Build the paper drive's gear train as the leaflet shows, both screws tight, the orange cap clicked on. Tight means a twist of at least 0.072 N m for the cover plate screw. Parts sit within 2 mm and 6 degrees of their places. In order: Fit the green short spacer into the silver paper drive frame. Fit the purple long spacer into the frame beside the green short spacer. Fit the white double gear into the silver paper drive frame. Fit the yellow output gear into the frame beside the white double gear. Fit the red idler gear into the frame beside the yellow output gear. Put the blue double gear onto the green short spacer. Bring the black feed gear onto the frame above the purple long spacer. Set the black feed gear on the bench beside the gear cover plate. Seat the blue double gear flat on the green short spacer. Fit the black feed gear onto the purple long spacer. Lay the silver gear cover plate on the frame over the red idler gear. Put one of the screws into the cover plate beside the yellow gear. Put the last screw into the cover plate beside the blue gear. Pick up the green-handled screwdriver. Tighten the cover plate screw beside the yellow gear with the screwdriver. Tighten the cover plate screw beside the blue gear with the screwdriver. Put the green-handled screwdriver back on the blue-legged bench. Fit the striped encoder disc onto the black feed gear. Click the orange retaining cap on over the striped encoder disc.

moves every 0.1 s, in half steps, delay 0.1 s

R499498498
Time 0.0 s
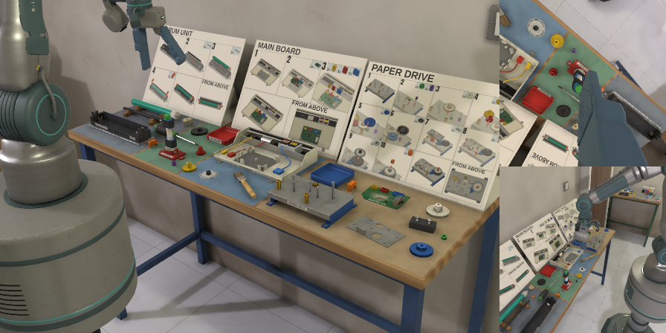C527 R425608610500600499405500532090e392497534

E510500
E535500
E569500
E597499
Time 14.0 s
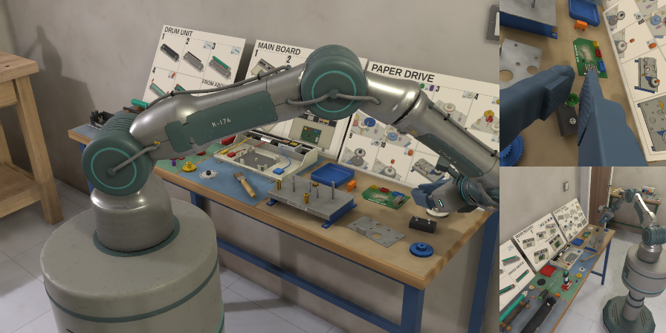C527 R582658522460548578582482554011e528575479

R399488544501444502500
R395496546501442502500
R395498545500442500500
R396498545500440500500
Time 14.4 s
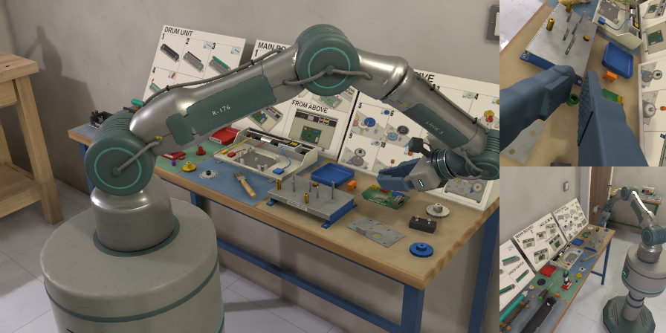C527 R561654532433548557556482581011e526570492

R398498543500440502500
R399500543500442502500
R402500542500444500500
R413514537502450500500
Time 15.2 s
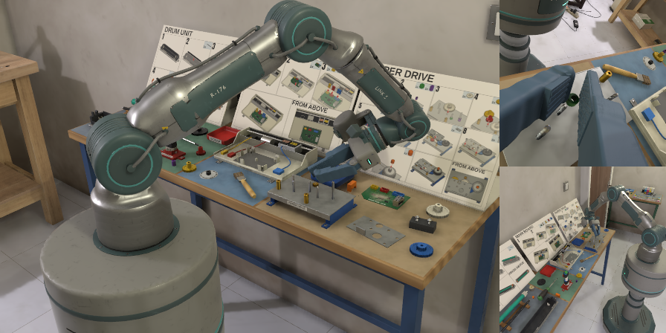C527 R525660548412548497487481597011e517566522

hold
hold
hold
R498504499498500499500
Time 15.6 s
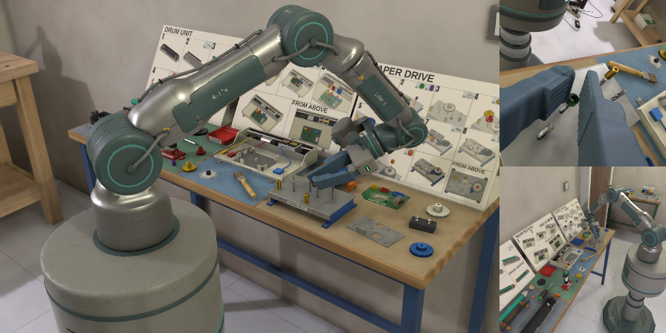C527 R525663548412548497487481597011e517568523

R496512500
R496518500
R496520498
R498524499
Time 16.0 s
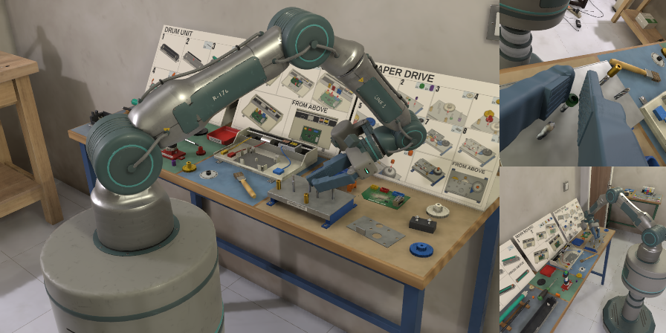C527 R525665548412548497487482597011e518570524

R497524501
R496514500
hold
R498498499
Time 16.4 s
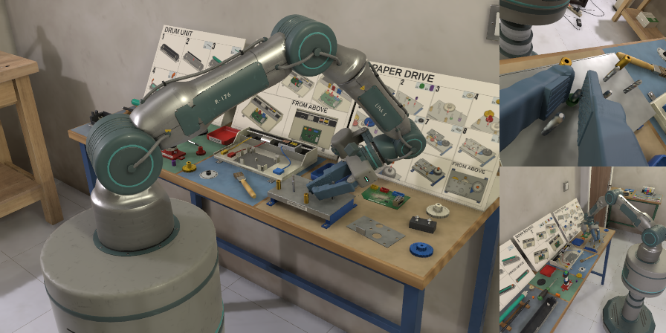C527 R525671548412548497487482597011e519573524

hold
R498498499501500498505
hold
hold
hold
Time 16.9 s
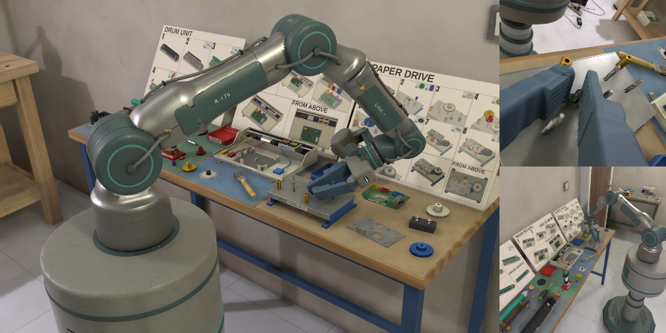C527 R525671548413548497487482597013e519573524

hold
R496496498
hold
hold
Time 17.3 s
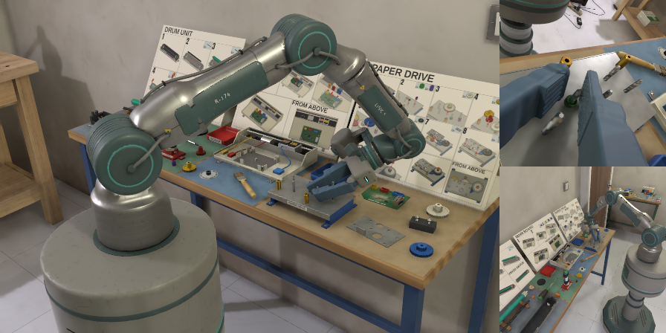C527 R525671548413548497487482597016e519573524

hold
R497478501
R495456502500500500517
R484442510498500499500
R470440521499502497519
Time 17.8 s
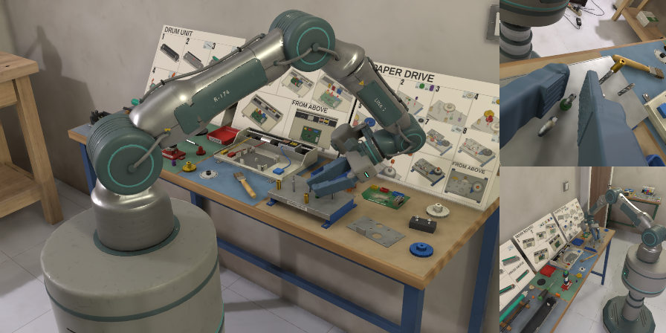C527 R525667549413548497487482597016e518569524

R445460538498506495500
R423482553498508495500
R414494562498510495500
R414498563498510493500
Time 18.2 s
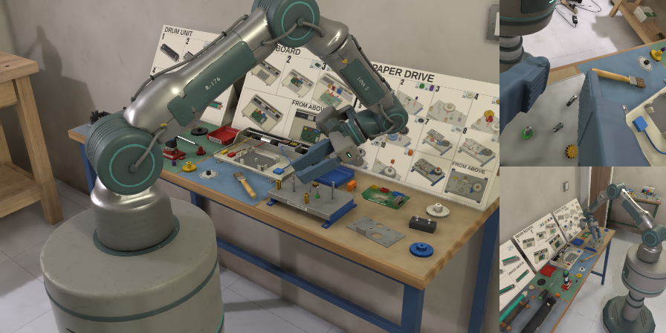C527 R514658557414551499489484598035e510558527

R413500561496510492500
R414498561496510492500
R415498562498510493500
R413498564497512493500
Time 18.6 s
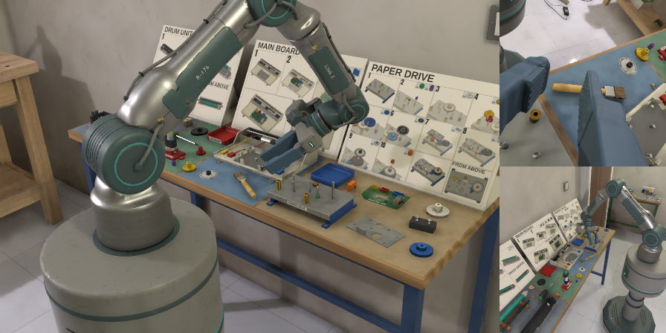C527 R495659571417556504496487599035e499549534

R413500564497512493500
R412500562499510494500
R413498563499510494500
R414498562497510494500
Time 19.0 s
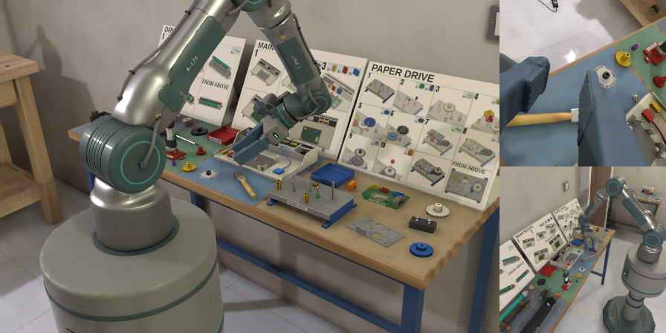C527 R477659584420560508502489599035e487543540

R414498562497510494500
R412500563496512494500
R412500563498512494500
R414502562498510494500
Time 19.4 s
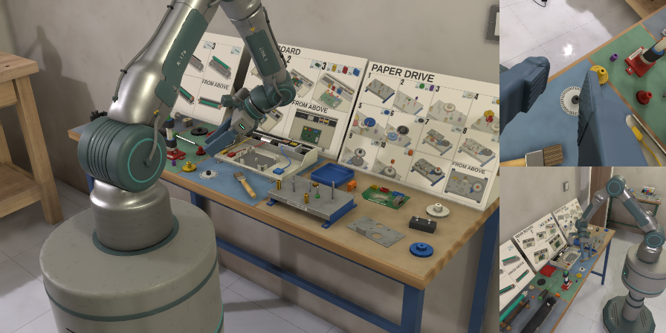C527 R458659598424564512509493599035e475540546

R418514560496510494500
R421528560498510494500
R424540556498510494500
R431546549497508494500
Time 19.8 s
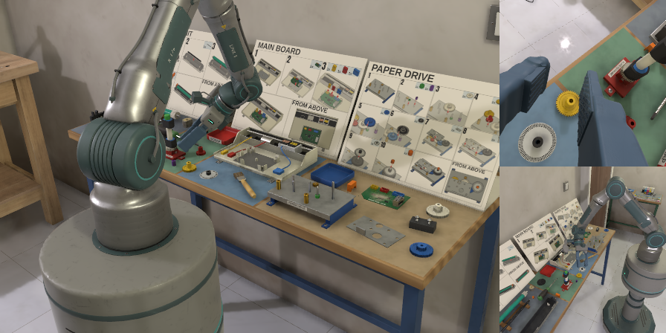C527 R441663611428568515516495599035e464540554

R446540537500506496500
R464528527500506498500
R482514515
hold
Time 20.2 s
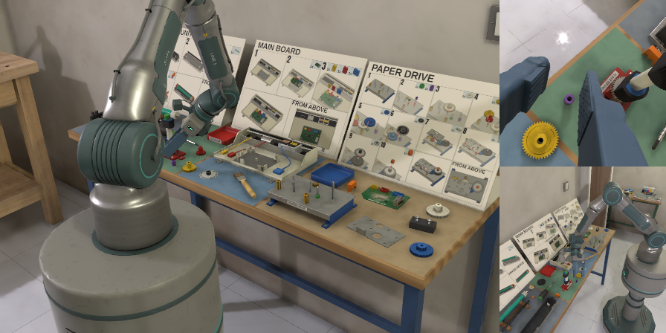C527 R429671620431571517520497598035e457545561

hold
hold
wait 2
R502498498
hold
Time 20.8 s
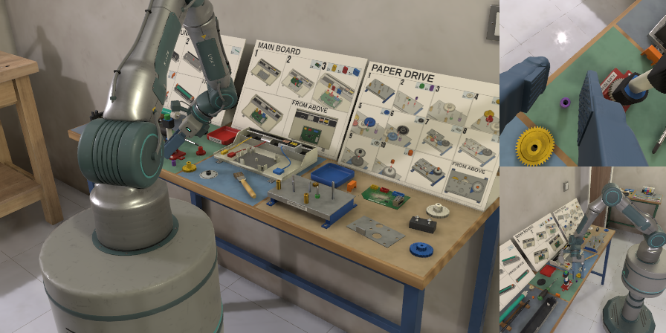C527 R428672621431571517521496598035e456546562

R502498498
hold
hold
R500512498500500500482
R499524496
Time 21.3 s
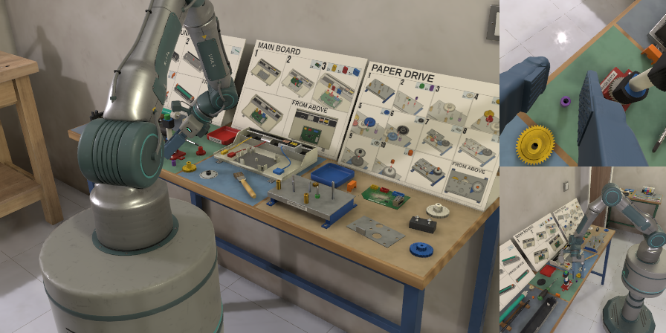C527 R428672621431571517521496598035e457546562

R499528496
R499522496
R499520496
R499520496
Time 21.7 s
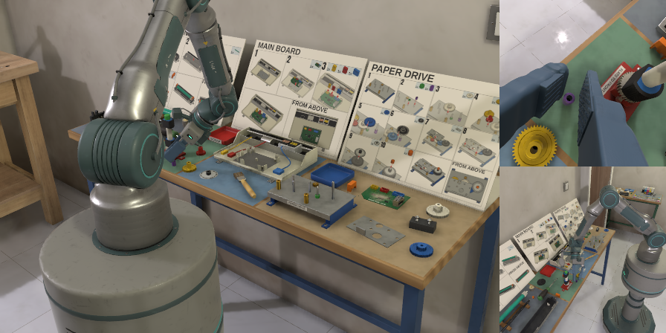C527 R428677621431571517521497598017e457550564

R499516496
R499510494
hold
R499504494500500500493
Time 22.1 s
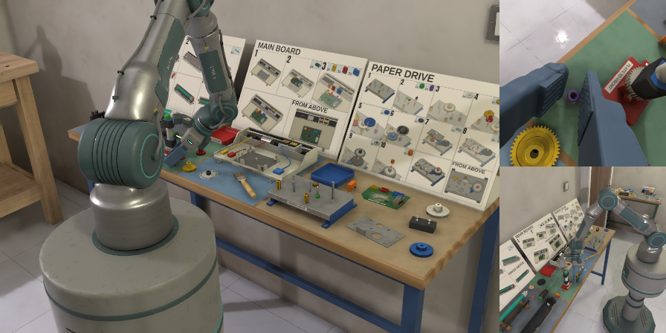C527 R428681620431571517521496598017e458552566

hold
hold
R499504494498500498500
hold
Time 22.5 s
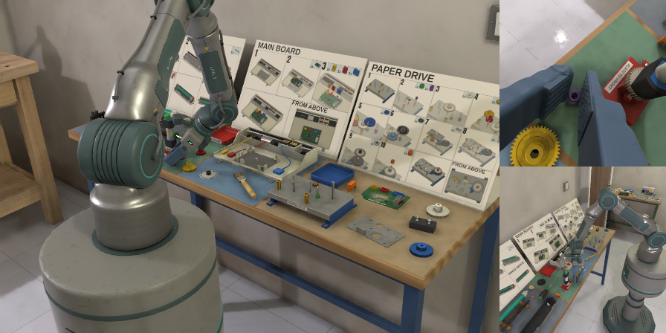C527 R428681620431570518521496598012e458552566

hold
R499504494498500500497
hold
hold
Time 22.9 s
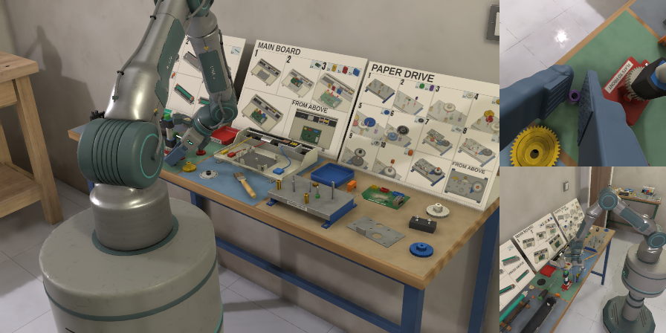C527 R428681620431571518521496598012e458552566

R499482494
R501460494
R516448485500496498500
R536452471500492500500
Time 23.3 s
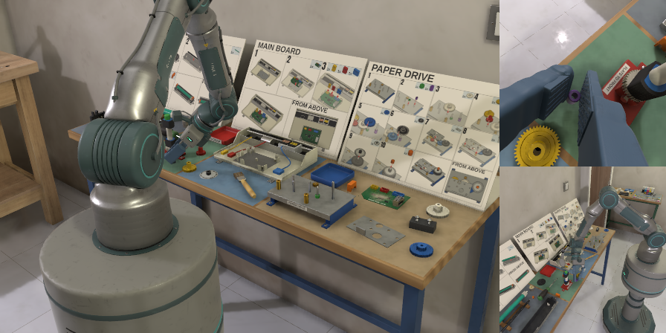C527 R428677620431571517521497598012e458549564

R560468456500488500500
R579484444500486500500
R585490439500484500500
R586490436500482500500
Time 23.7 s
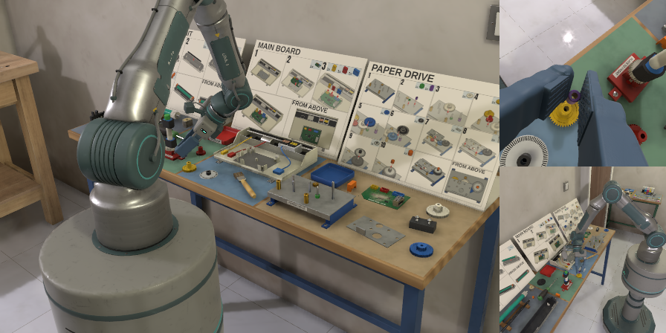C527 R440671611431571512513496599012e464544557

R586488436500482500500
R586486438498482500500
R584484437498482500500
R584484437500482500500
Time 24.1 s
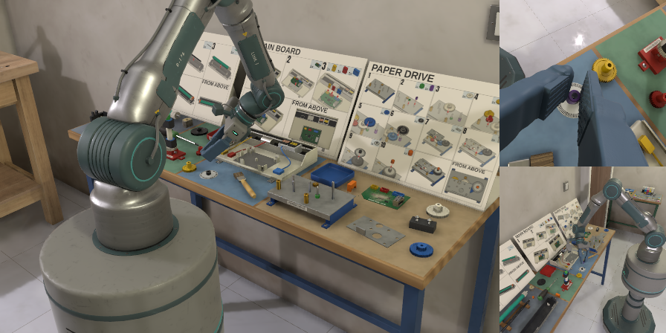C527 R459668598429571503501496600012e475544551

R584484437500484498500
R583484438498484498500
R583482438498482500500
R584482438498482500500
